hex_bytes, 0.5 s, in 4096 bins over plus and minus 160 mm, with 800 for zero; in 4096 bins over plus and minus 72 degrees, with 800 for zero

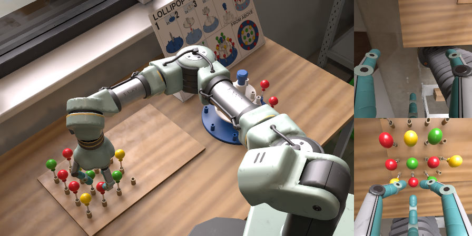R -197 999 698, 0 100 0, 98 0 18, 34, tips 0 -25 146, 22 13 146, -21 13 146. L -259 784 260, 0 100 0, 31 0 95, 142, tips 0 82 147, 71 -41 147, -71 -41 147. Base. Camera 1887, 0 74 67, 100 0 0

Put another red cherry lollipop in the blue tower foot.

80A80E9668067FF800C2B800800800800800800800800800800800800800800800000800800800800800800800800800800800800
